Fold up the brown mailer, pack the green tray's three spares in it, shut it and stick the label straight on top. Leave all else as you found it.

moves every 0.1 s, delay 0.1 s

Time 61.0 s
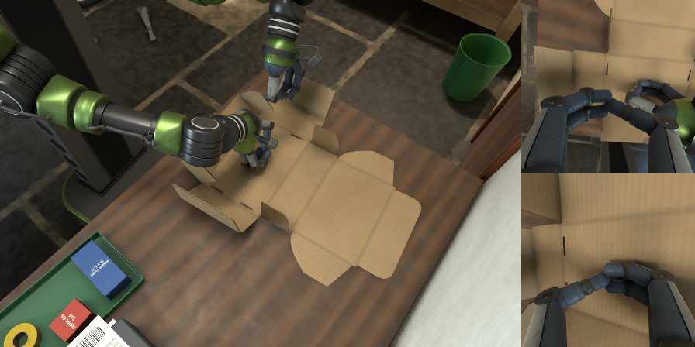C559 R507686374541590516459534415000t500493628i512503630m488502627e395625371 L517659392514598488446498416000t500504628i512496631m488494630e448626458

R496515502 L503496505497500500500t500508501i500492500m500494501
L509495514494501503500t500507501i500494500m500495500
Rm500507505 L511493517493501503500t500509501i500491500m500492500
L512490519493502503500t500504500i500497500m500497500
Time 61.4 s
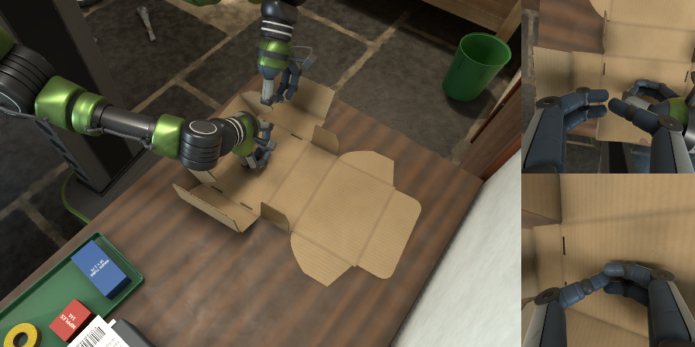C559 R507686374542589518460536416000t500493628i512503630m488501626e395625371 L516658391517598488446499416002t500510629i512491630m488491630e447626459

L512486518493502502500t500506500i500494500m500494500
L512484518492502502500t500501500i500499500m500499500
L513482519492502501500t500502500i500497500m500497500
L516480520492502499500t500499500i500501500m500501500
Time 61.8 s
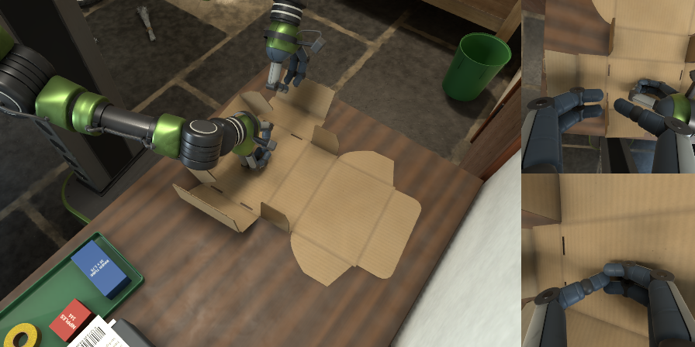C559 R507686374542589517460535415000t500493628i512503630m488501625e395625371 L520654396514597480445490417014t500516629i512485630m488485630e449626461

L522487509493501497500t500498499
L529499492495500495500t500496498i500503499m500503499
L536512474497499493500t500499500i500501500m500501500
L539521463499499492500t500494497i500504498m500504498
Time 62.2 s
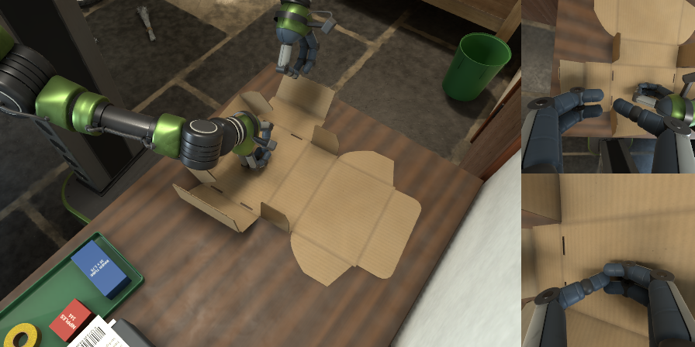C559 R507686374542589517460535415000t500493628i512503630m488501625e395625371 L525649399515595472444485419011t500514629i512486630m488486630e452626461

L541526457499499491500t500497501i500503501m500503501
L541528455500498491500t500497501i500504501m500504501
L540530455499498491500t500498502i500504501m500504501
L537533454499499492500t500496501i500505500m500505500
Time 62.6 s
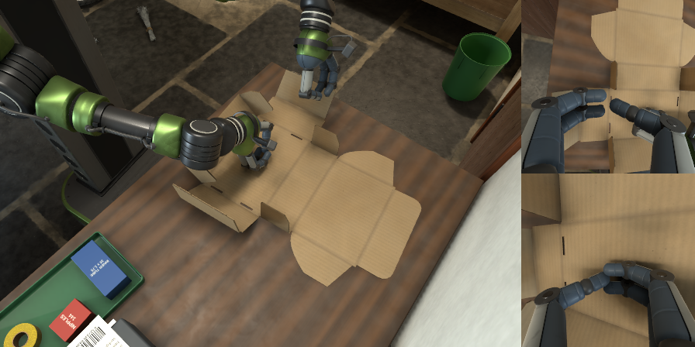C559 R507686374542589517460535415000t500493628i512503630m488501625e395625371 L538656387523593471443489418003t500510629i512490630m488490630e459623456

L533534457499499494500t500496500i500505500m500505500
Rm500508505 L528534459499500495500t500496498i500503499m500503499
L522529466t500491494i500507496m500507496
L516524473498500497500t500485488i500512492m500512492
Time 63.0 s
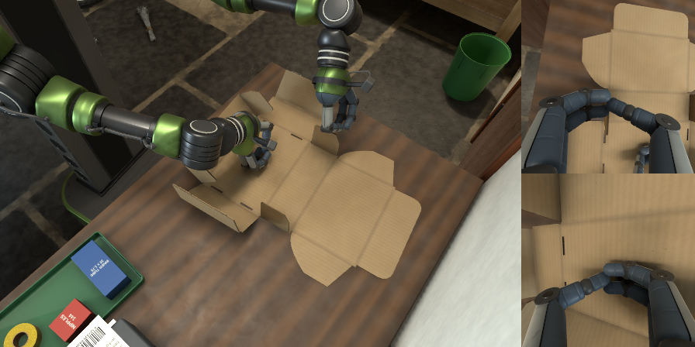C559 R507686374542589517460535415000t500493628i512503630m488501625e395625371 L549666374530591471444492418000t500506629i512495630m488495630e468618448

Rt500501500 L511516482t500486489i500512493m500512493
L506510490t500491494i500508496m500508496
Lt500497499i500503499m500503499
Lt500501502i500500501m500500501
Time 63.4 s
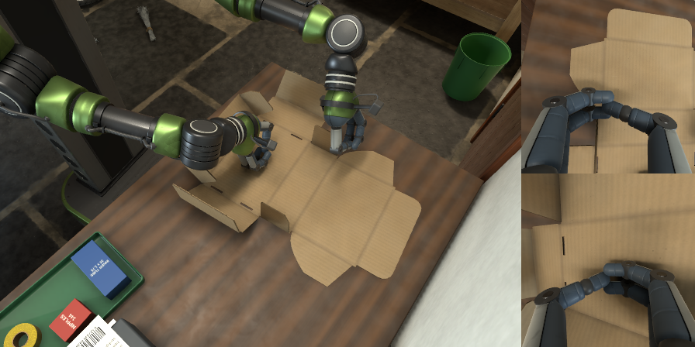C559 R507686374542589517460535415000t500493628i512503630m488501625e395625371 L553672367532590469443492418000t500501625i512498628m488498628e473614444

Rt500500499 Lt500503502i500498501m500498501
Rt500500499 Li500498501m500498501
Rt500501500
Rt500501501 Li500501500
Li500501500m500501500
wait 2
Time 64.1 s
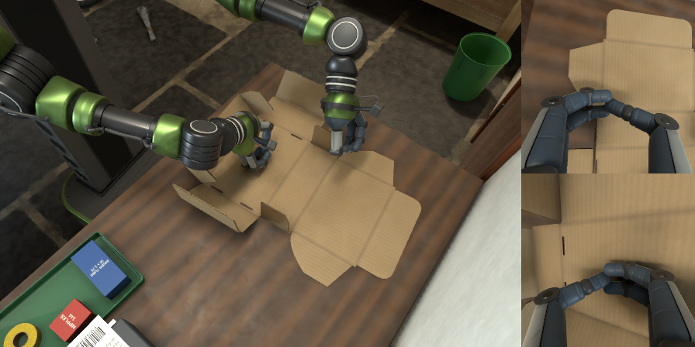C559 R507686374542589517460535415000t500493628i512503630m488501625e395625371 L553673366532589469443492418000t500504628i512496631m488496631e473614444

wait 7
Lt500499500
hold
hold
hold
hold
hold
L497493507501500501500
L493486515502500503500t500501501i500499500m500499500
L489477527503500505500t500505501i500496500m500496500
L485473537504500507500i500496500m500496500
L482476548504500509500t500510501i500491500m500491500
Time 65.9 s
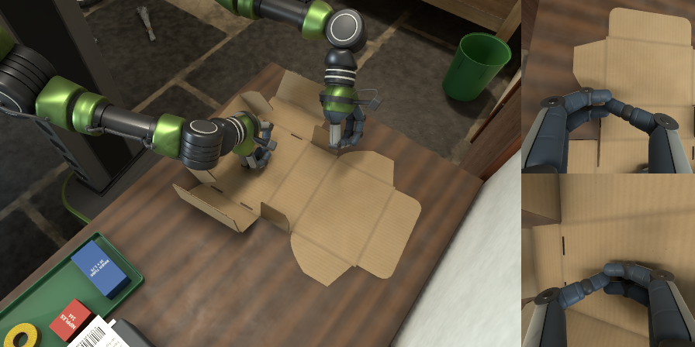C559 R507686374542589517460535415000t500493628i512503630m488501625e395625371 L552670370530591470444492418000t500506629i512495631m488495631e471615446

L479482557505500511500t500504500i500496500m500496500
L478490563505500513500t500508500i500492500m500492500
L478495565505501514500t500503500i500496500m500496500
L478499566505501515500t500506500i500493500m500493500
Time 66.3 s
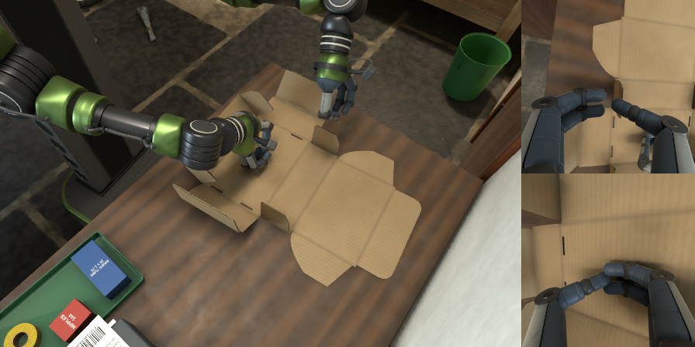C559 R507686374542589517460535415000t500493628i512503630m488501625e395625371 L546663386521594474444490417008t500514629i512488631m488488631e467619453

L478501566505501515500i500496500m500496500
L478501565504501515500t500505500i500495500m500495500
L480503561504501513500i500496500m500496500
L484511547503501511500
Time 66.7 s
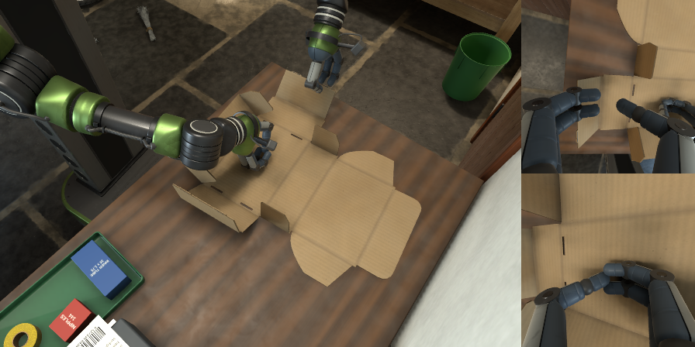C559 R507686374542589517460535415000t500493628i512503630m488501625e395625371 L539663406506598479446486417021t500520629i512482631m488482631e464622459

L489521531t500501500
L494529515502500504500
L497531506
L497526499
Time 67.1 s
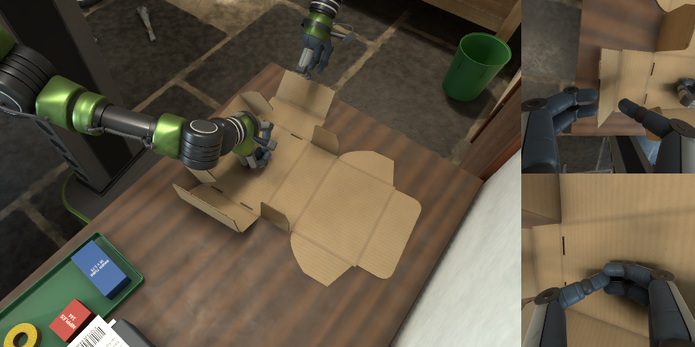C559 R507686374542589517460535415000t500493628i512503630m488501625e395625371 L534668418497598481447482417026t500522630i512479631m488479631e462623463

L496517494
L494506490
L493498488
L492492487498500501500
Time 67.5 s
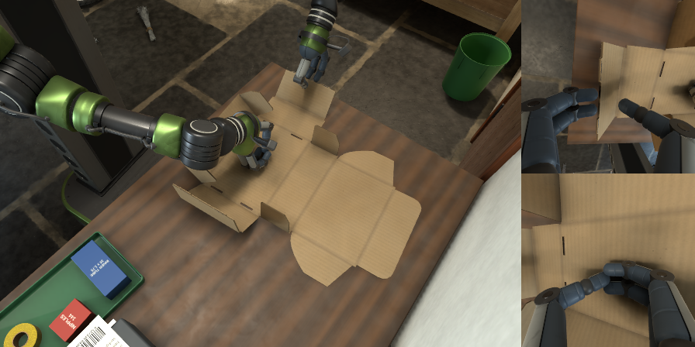C559 R507686374542589517460535415000t500493628i512503630m488501625e395625371 L533674417497598482447483417026t500522630i512479631m488479631e461623463

L491490486495501503500
L490491485490501506500
L490493484486501509500
L489498483484501510500t500497498i500502499m500502499
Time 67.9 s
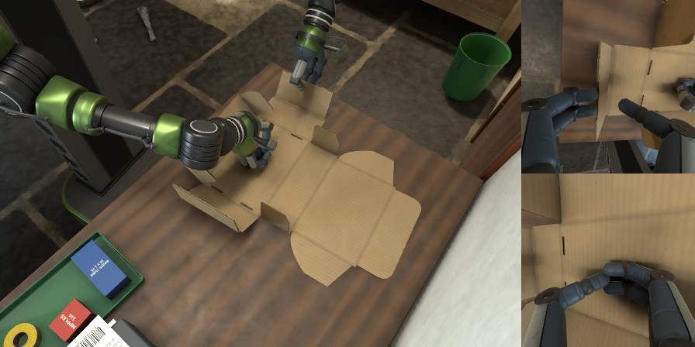C559 R507686374542589517460535415000t500493628i512503630m488501625e395625371 L530671413494597478447479418026t500522630i512479631m488478631e460623463

L490503484485501510500t500496498i500503499m500503499
L492508488
L496510494t500497499m500502499
L500511499499500501500i500502500m500502500
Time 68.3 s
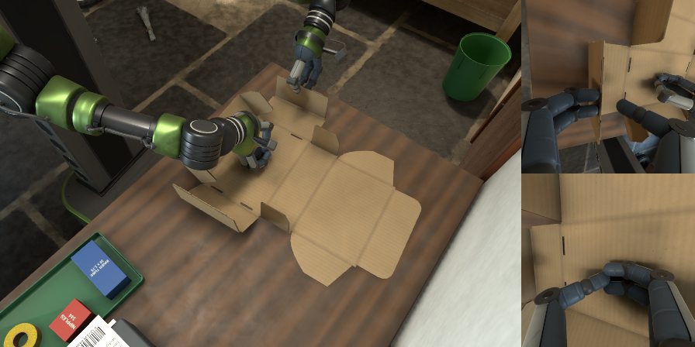C559 R507686374542589517460535415000t500493628i512503630m488501625e395625371 L527671408484592464449461423021t500519628i512481630m488481630e461623463

L502511503501500499500t500499500
Li500502500m500502500
Lt500499500
L501502501
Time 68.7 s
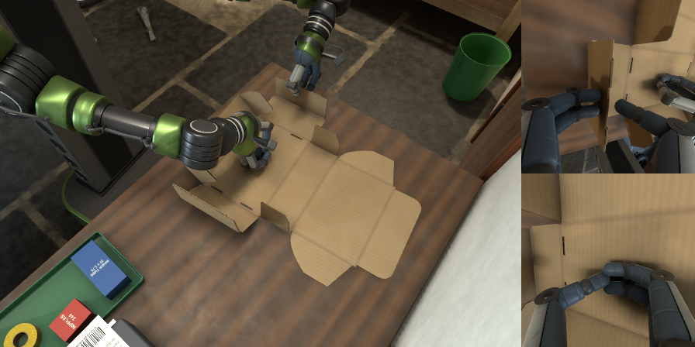C559 R507686374542589517460535415000t500493628i512503630m488501625e395625371 L527674408484592463449460424017t500517627i512482630m488482630e462623463

Lt500499500i500501500m500501500
Li500501500m500501500
Lt500499500
Li500501500m500501500
hold
Li500502500m500502500
Lt500499500
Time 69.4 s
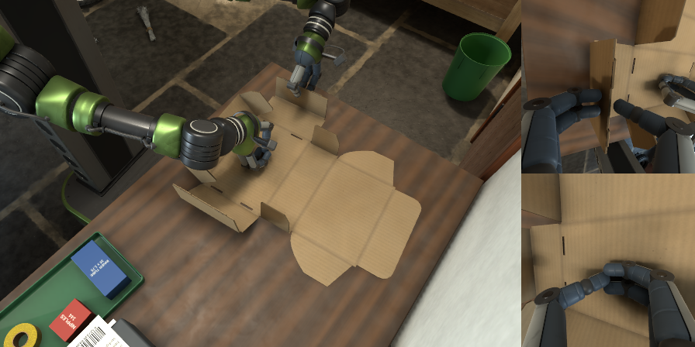C559 R507686374542589517460535415000t500493628i512503630m488501625e395625371 L527675408485592463449461423014t500515627i512484629m488483629e462623463

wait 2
Lt500499500i500501500m500501500
hold
Li500501500m500501500
hold
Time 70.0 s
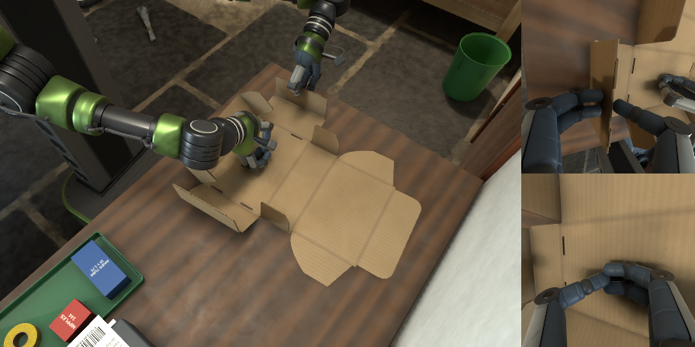C559 R507686374542589517460535415000t500493628i512503630m488501625e395625371 L527675408485592463449461423011t500514627i512485630m488485629e462623463

Li500501500m500501500
hold
Li500501500m500501500
Lt500499501
Li500501500m500501500
Lt500499500
Lt500499500i500502500m500502500
hold
Lt500499500
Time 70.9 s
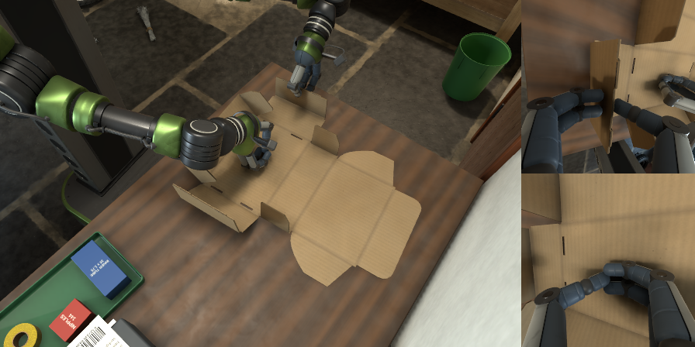C559 R507686374542589517460535415000t500493628i512503630m488501625e395625371 L527675408485592463449461423009t500513628i512486630m488486630e462623463

Rt500500499 Lt500499500i500502500m500502500
Lt500499500
Lt500499500
Lt500498499i500502499m500502499
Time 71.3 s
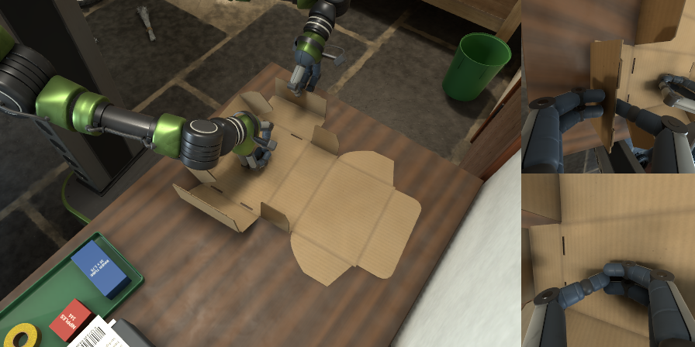C559 R507687374542589517460535415000t500493627i512503630m488501624e395625371 L527675408485592464449461423007t500512628i512488630m488487630e462623463

Lt500497499i500503499m500503499
hold
Lt500497498i500504499m500504499
Lt500496498
Li500505498m500505498
Lt500495497
Lt500494497m500505498
L500499499i500506498m500506498
L500492499500500498500t500494496i500506497m500506497
L499483498501500496500t500493496i500507497m500507497
L498476496503499493500
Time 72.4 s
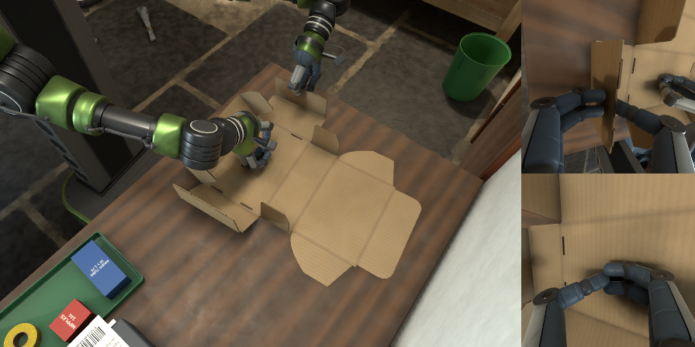C559 R507687374542589517460535415000t500493627i512503630m488501624e395625371 L527674409485592464449461423005t500510628i512488630m488488630e462623463

L496472492505499491500
L493473488507499490500t500492495i500509496m500508496
L490474484508499490500
L488478480509498491500t500492495i500509495m500509496
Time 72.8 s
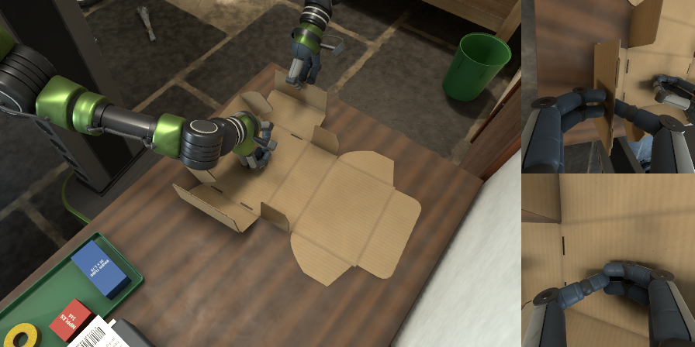C559 R507687374542589517460535415000t500493627i512503630m488501624e395625371 L527667407493595468446470421003t500509627i512489630m488489630e458624463

L486481477509498492500
L485485476509498492500t500491494i500510495m500510496
L485489475508498493500
L485493475507498493500t500489493i500510494m500510495
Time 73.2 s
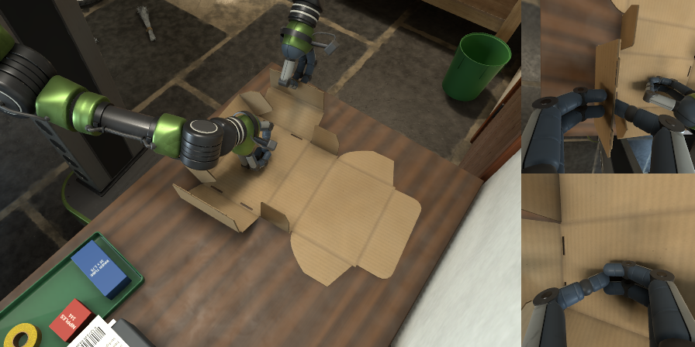C559 R507687374542589517460535415000t500493627i512503630m488501624e395625371 L523661402503598478445483418002t500509628i512490630m488489629e453625461

L485497476506498493500
Rt500501500 L486499476505498492500
L486501477505498492500t500487491i500511493m500512495
L486502477505498493500
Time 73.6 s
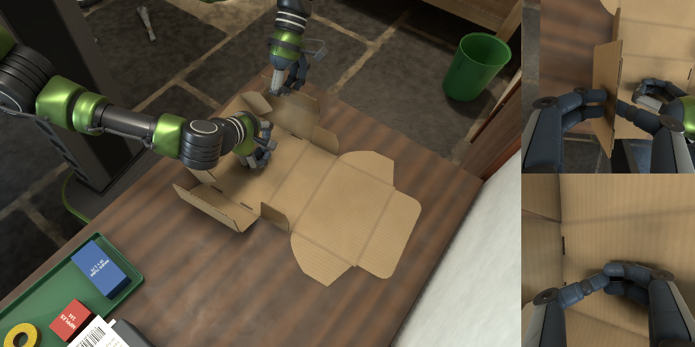C559 R507687374542589517460535415000t500493627i512503630m488501624e395625371 L519658395511598486446494416003t500510628i512490630m488488629e450626459

L488502480504498494500t500489492i500509495m500510497
L494501489501499497500t500496498i500503499m500504500
L501499501497500500500t500501500i500499501m500500501
L507498510494501502500t500501499i500497500m500499500
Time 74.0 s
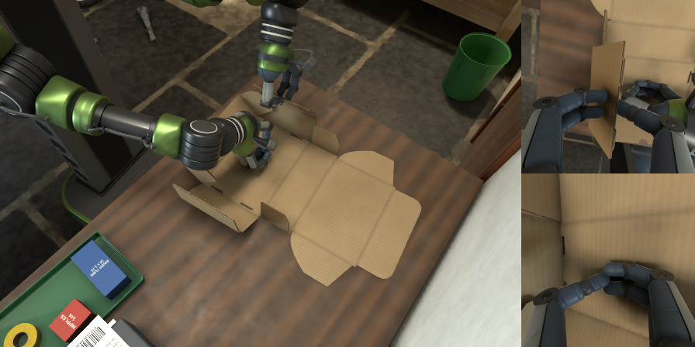C559 R507687374542589517460535415000t500493627i512503630m488501624e395625371 L515658389518598492447503415005t500511629i512490629m488488628e448626457

L511495515492501503500t500499499i500499500
L512491517492502503500t500500499i500498500m500499500
L512488518492502503500t500503499i500496500m500496500
L512485519492502502500t500504499
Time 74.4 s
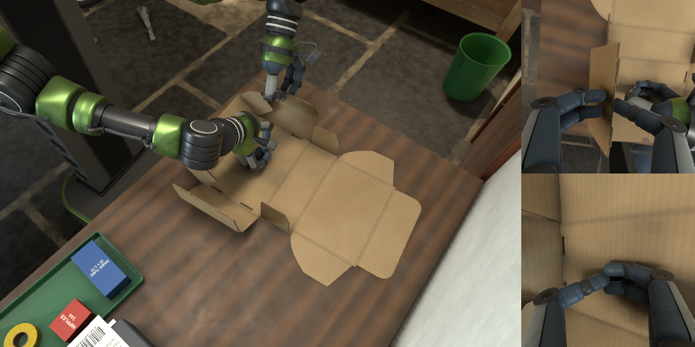C559 R507687374542589517460535415000t500493627i512503630m488501624e395625371 L518657392515598485446496416007t500512629i512488630m488486629e448626459

L512484519492501501500t500502500
L514481519492501500500m500501500
L517482517492501499500t500500501i500501501m500502502
L524491503494501496500m500503502
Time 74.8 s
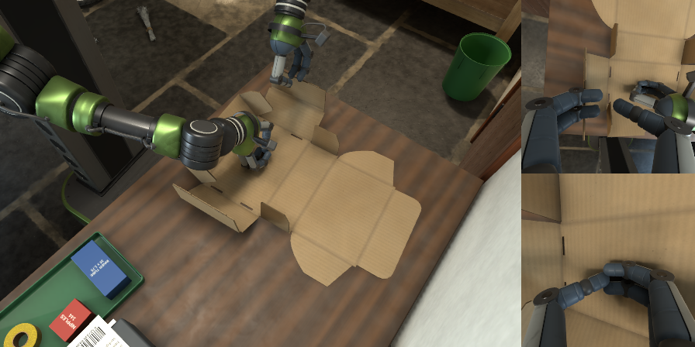C559 R507687374542589517460535415000t500493627i512503630m488501624e395625371 L521652398514596476445488418014t500515629i512485630m488483629e450626461

L532505486496500494500t500498500i500501500m500500501
L537517469498499492500t500492495i500506497m500504497
L540524460499499491500t500495500i500505500m500505500
L541527456500499491500
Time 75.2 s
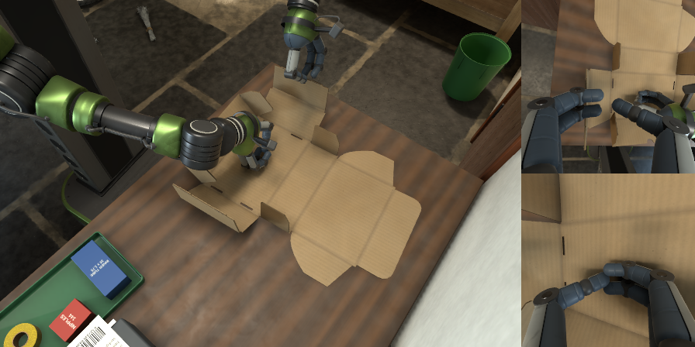C559 R507687374542589517460535415000t500493627i512503630m488501624e395625371 L530651396518594471444486419009t500512628i512487630m488485630e454625460

L541528455500499491500t500498503i500503502m500503502
L539531454499498492500t500497501i500504500m500505500
L536533455499499493500t500496501i500505500m500505500
L531534457499499494500t500497500i500504500m500505500
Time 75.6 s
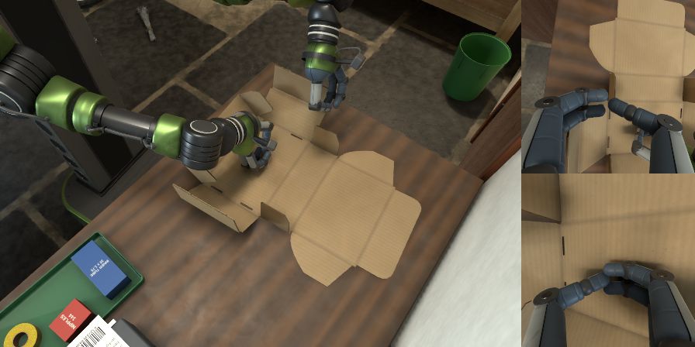C559 R507687374542589517460535415000t500493627i512503630m488501624e395625371 L543660382526592471444490418000t500508629i512492631m488491631e463621453

L526533462t500495497i500504498m500504498
L520528469499500497500t500488492i500509495m500509495
L514522477499500498500t500485489i500512493m500511493
L509513485t500491493i500508495m500507495
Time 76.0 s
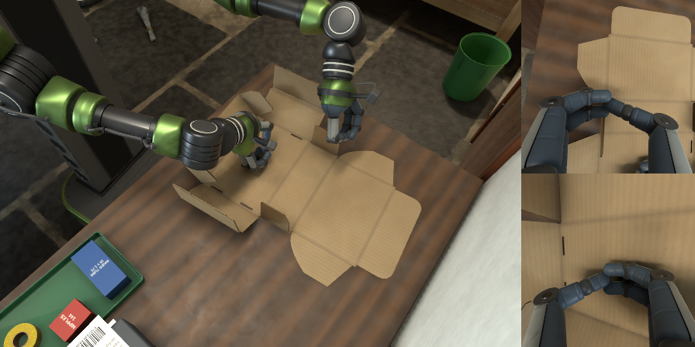C559 R507687374542589517460535415000t500493627i512503630m488501624e395625371 L552670370531591471444492418000t500503628i512496630m488496630e471615446

L504507492499500499500t500499499i500502499m500502499
Lt500502501i500500501m500500501
Lt500502501i500500501m500499501
Lt500502501i500499501
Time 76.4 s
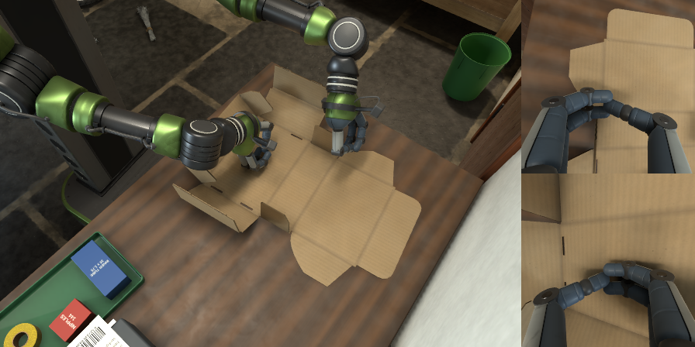C559 R507687374542589517460535415000t500493627i512503630m488501624e395625371 L554673366532590470444492418000t500503628i512497630m488496630e474613443

Lt500501500
hold
Li500500499
Rt500500501 Lt500499500
Li500501500
Li500501500m500501500
L501508501
L500517501
L496518504
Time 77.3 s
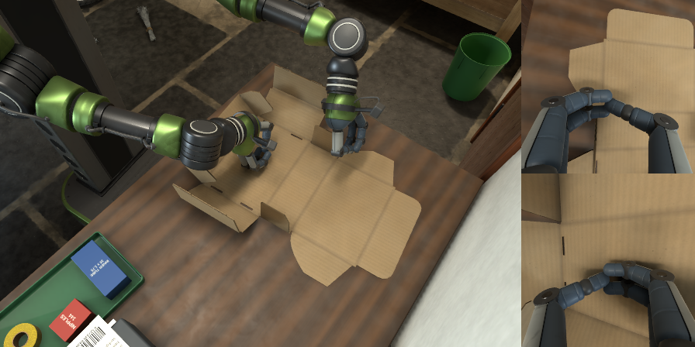C559 R507687374542589517460535415000t500493627i512503630m488501624e395625371 L554674366532590470444492418000t500504628i512496630m488496630e474613443

L490511507
L485499510
L483488511
L482482511
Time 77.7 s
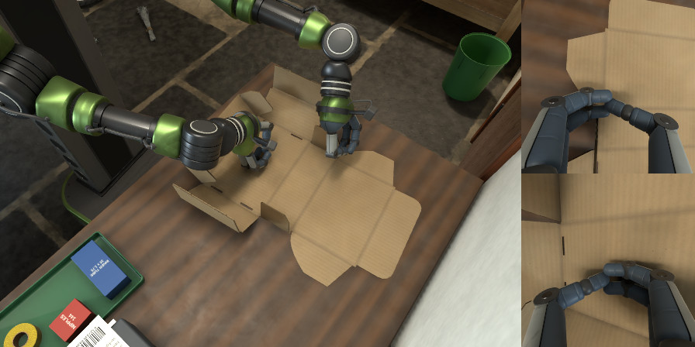C559 R507687374542589517460535415000t500493628i512503630m488501624e395625371 L551677368532590470444492418000t500504628i512496630m488496631e472615444

L480481512500499499500m500500499
L478483514499499499500
L476485515499500498500
L474487517498500498500m500501499
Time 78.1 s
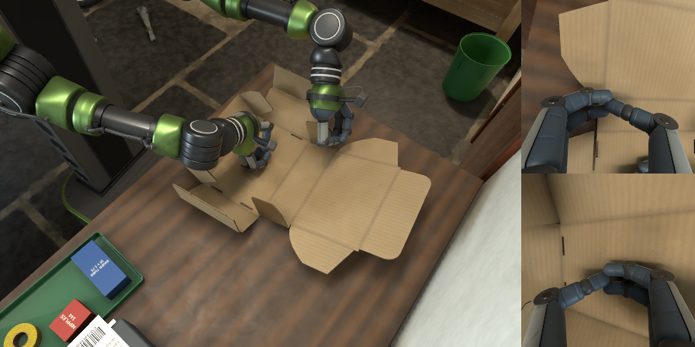C559 R507687374542589517460535415000t500493628i512503630m488500624e395625371 L546671371533589469444492418000t500504628i512496630m488495631e465619449

L472491517498500497500
L472494518497500496500
Rt500501500 L471498518497500495500
L471502518496500494500
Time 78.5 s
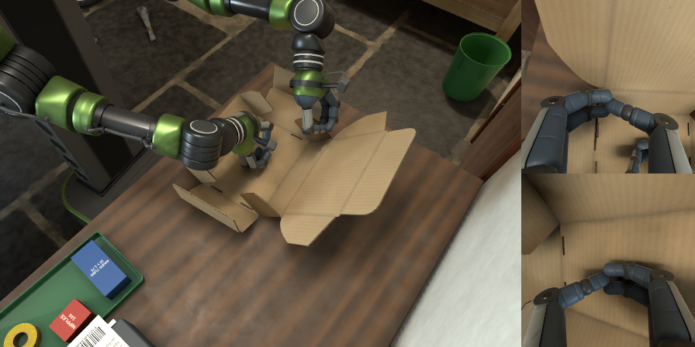C559 R507687374542589517460535415000t500493628i512503630m488500624e395625371 L538667376537587467443493418000t500504628i512496630m488495630e456623454

L471505518496500494500
L472509517496500495500t500499500
L474512516497500496500
L480514512
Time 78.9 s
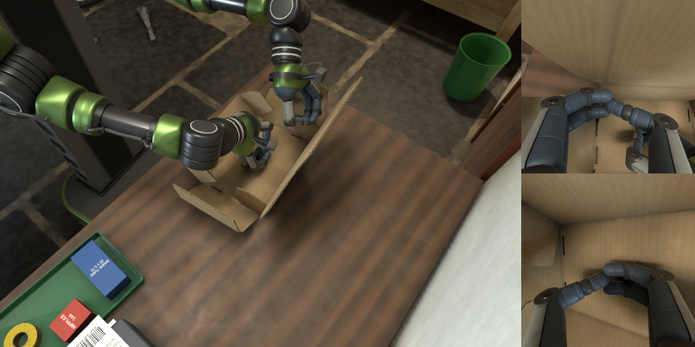C559 R507687374542589517460535415000t500493627i512503630m488500624e395625371 L530668382542583463443493418000t500504629i512496630m488496630e445627461

L486515506
L493513502
hold
L497510500500500500500
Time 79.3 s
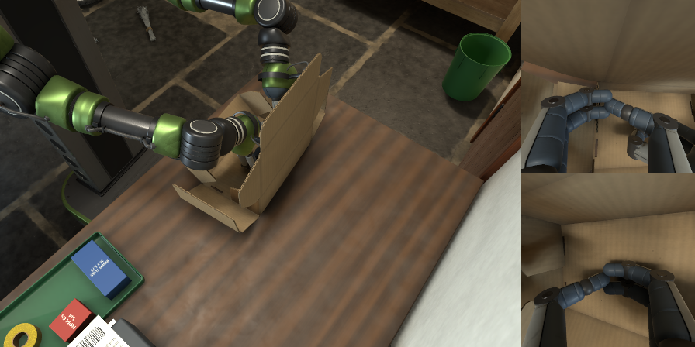C559 R507687374542589517460535415000t500493627i512503630m488501624e395625371 L526670384544581462443493418000t500504629i512496630m488496629e439628465

hold
hold
hold
hold
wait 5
